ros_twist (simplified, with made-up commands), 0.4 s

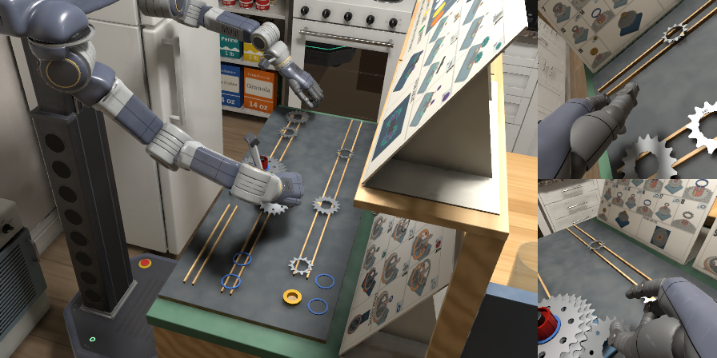R 505 -80 82, -40 53 -75, 82 57 -4, 6, tips 30 53 117, 27 109 123, 4 40 89, -10 38 60, -22 38 55. L 438 367 55, 2 0 -100, -100 0 -2, 0, tips 64 -96 79, 23 -80 105, 5 -84 111, -14 -78 106, -32 -68 91. Base. Camera 780 -1077 899, -23 76 -61, 95 30 3

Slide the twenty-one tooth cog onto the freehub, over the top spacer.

right_twist: {linear: {x: 0.000, y: 0.000, z: 0.000}, angular: {x: 0.00, y: 0.00, z: 0.00}}
right_gripper: {position: 0.096}
right_thumb: {thumb_x: -0.022, thumb_y: -0.076, thumb_z: -0.007}
right_index: {index_x: -0.003, index_y: -0.002, index_z: 0.001}
right_middle: {middle_x: 0.001, middle_y: 0.100, middle_z: 0.029}
right_ring: {ring_x: 0.000, ring_y: 0.001, ring_z: 0.004}
right_little: {little_x: -0.001, little_y: 0.002, little_z: 0.008}
left_twist: {linear: {x: 0.000, y: 0.000, z: 0.000}, angular: {x: 0.00, y: 0.00, z: 0.00}}
left_gripper: {position: 0.000}
left_thumb: {thumb_x: 0.000, thumb_y: 0.000, thumb_z: 0.000}
left_index: {index_x: 0.000, index_y: 0.000, index_z: 0.000}
left_middle: {middle_x: 0.000, middle_y: 0.000, middle_z: 0.000}
left_ring: {ring_x: 0.000, ring_y: 0.000, ring_z: 0.000}
left_little: {little_x: 0.000, little_y: 0.000, little_z: 0.000}
cmd_vel: {linear: {x: 0.000, y: 0.000}, angular: {z: 0.000}}
